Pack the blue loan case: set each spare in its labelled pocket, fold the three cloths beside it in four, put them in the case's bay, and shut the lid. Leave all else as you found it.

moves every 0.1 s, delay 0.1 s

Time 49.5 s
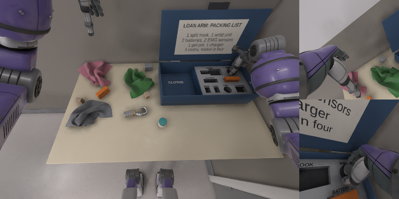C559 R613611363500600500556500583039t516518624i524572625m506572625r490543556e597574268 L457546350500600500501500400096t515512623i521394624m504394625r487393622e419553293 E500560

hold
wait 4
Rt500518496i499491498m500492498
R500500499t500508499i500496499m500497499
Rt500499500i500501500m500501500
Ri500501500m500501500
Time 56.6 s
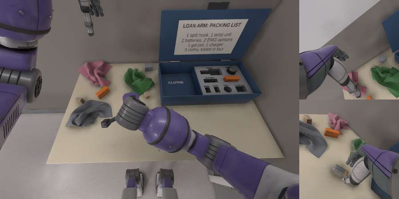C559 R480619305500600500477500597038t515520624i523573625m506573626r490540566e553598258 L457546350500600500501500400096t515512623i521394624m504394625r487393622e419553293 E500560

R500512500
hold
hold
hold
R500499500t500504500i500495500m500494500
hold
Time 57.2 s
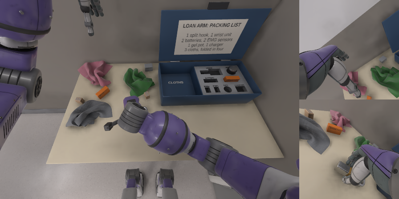C559 R480623304501600500476500597036t515521624i523572625m506572626r490540566e554598257 L457546350500600500501500400096t515512623i521394624m504394625r487393622e419553293 E500560

R500499500t500504500i500495500m500494500
R500499500t500503500i500495500m500494500
Rt500503500i500495500m500494500
Rt500503501i500495500m500497500
Rt500503500i500495500m500500499
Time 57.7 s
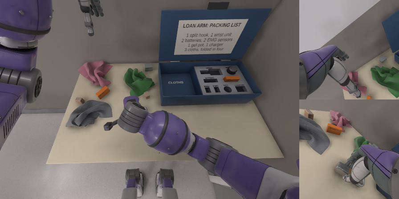C559 R480623304501600500476500597023t515526624i523564625m506564626r490540566e554598257 L457547350500600500501500400096t515512623i521394624m504394625r487393622e419553293 E500560

Rt500499500i500495500
Rt500505499i500497499m500496499
Rt501516496i499494498m500491498r500500498
Rt502526492i498490496m499487496r500500497
Rt503527491i498489496m499488495
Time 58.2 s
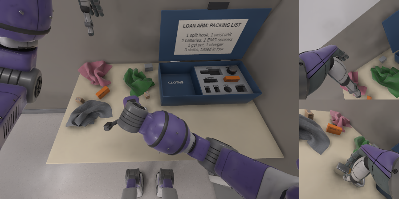C559 R480623304501600500476500597019t515528624i523562625m507562625r490540564e554598257 L457546350500600500501500400096t515512623i521394624m504394625r487393622e419553293 E500560

Ri498487495m499487494r500500497
Rt502526491r500500497
hold
Rr500500497
hold
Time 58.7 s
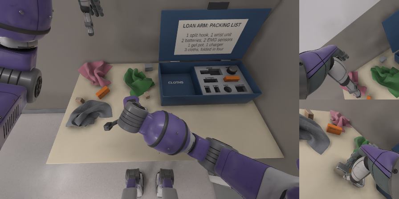C559 R480623304501600500476500597018t515528624i523561625m506561625r490540560e554598257 L457546350500600500501500400096t515512623i521394624m504394625r487393622e419553293 E500560

hold
R500492500r500501498e500498505
R501484500e498497508
R502475501499501501500e496497509
R504467501i499488496r500501499e494496510
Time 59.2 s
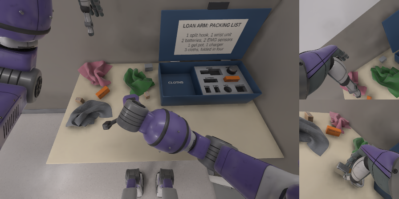C559 R480617305500600500477500597018t515528624i523561625m506562625r490541557e553597259 L457546350500600500501500400096t515512623i521394624m504394625r487393622e419553293 E500560

R509462500e496495512
R516460501500501500500e499494513
R522464501m499487494r500501499e504494512
R525471502500501500500
R528479503500501499500
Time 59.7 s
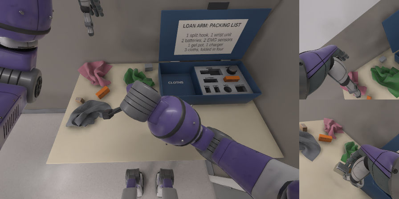C559 R489599305499600500478500598018t515528624i524561625m506562625r490543556e554595265 L457547350500600500501500400096t515512623i521394624m504394625r487393622e419553293 E500560

R529487505500502499500e522494508
R532491509500502500500e531490510
R536492512500502500500e534491506
R538494515500502500500e532493500
R539495517500503499500e531493496
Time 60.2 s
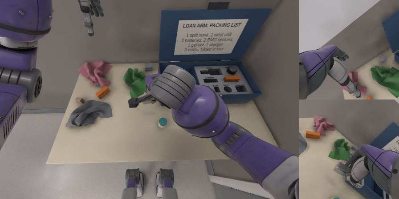C559 R507593310499600500481500598018t515528624i524561625m506562625r490543556e569591267 L457546350500600500501500400096t515512623i521394624m504394625r487393622e419553293 E500560

R540496519e531491494
R539497520500502500500e530491493
R538498519500502500500
R537498520500502499500
R534499520500502499500
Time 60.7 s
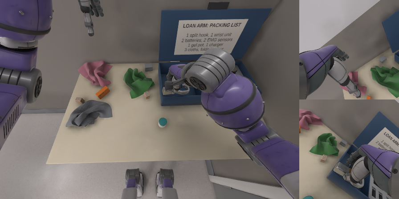C559 R528592321500600500485500599018t515528624i524561625m506562625r490543556e584586264 L457547350500600500501500400096t515512623i521394624m504394625r487393622e419553293 E500560

R533500522500502500500
R533501524500502500500
R532501525501502500500t503527491i497488496
R532501526501502500500
R531501526500502500500
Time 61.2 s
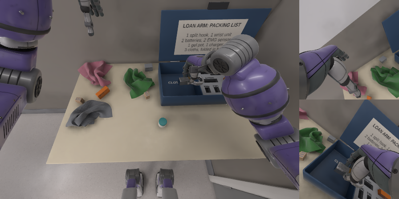C559 R545593334499600500488500599018t516528624i523562625m506562625r490543556e593581262 L457547350500600500501500400096t515512623i521394624m504394625r487393622e419553293 E500560

R532501527500502499500
R531501527501502499500
R531502527501502500500
R530502526500502500500
R531502525
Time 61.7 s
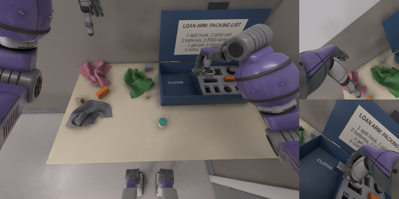C559 R562594348500600499492501600018t516528624i523562625m506562625r490543556e597577265 L457547350500600500501500400096t515512623i521394624m504394625r487393622e419553293 E500560

R529504523500502500500
R530505523501502500500
R531508522501502499500
R526514517
R521520512500502500500
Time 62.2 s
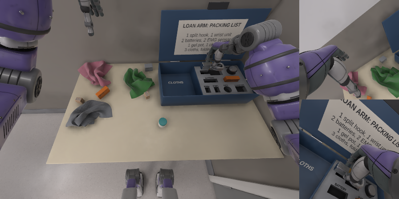C559 R577598360500600499495501600018t516528624i523562625m506562625r490543556e598573268 L457547350500600500501500400096t515512623i521394624m504394625r487393622e419553293 E500560

R511520506
R503517502
R500510500
hold
hold
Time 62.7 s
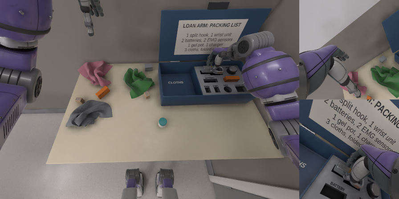C559 R580606362500600499496501600018t516528624i523562625m506562625r490543556e597575267 L457547350500600500501500400096t515512623i521394624m504394625r487393622e419553293 E500560

hold
R499500500t501526491m499486494
R498502500501499499500
R498503500
R499503500
R500503500
R500504500
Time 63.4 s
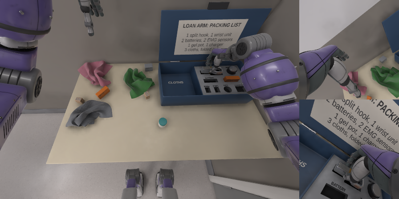C559 R580607362500600500495500600018t516528624i523562625m505561625r490543556e597576266 L457547350500600500501500400096t515512623i521394624m504394625r487393622e419553293 E500560

R500504500
R500503500
R500503500
R500503500
R500504500
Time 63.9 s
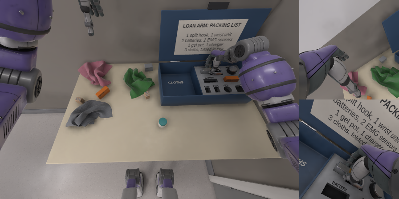C559 R580609362500600500495500600018t516528624i523562625m505561625r490543556e596576266 L457547350500600500501500400096t515512623i521394624m504394625r487393622e419553293 E500560

R500504500
R500504500
R500505500
R500499500
hold
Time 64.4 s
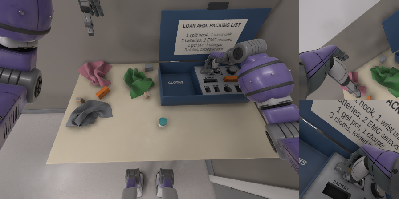C559 R580611362501600501495499600018t516528625i523562625m505561625r490543556e596577266 L457546350500600500501500400096t515512623i521394624m504394625r487393622e419553293 E500560

hold
hold
hold
Rt500526491
R500500500t500520494i499491497m500490495
Rt500507498i500497499m500496498
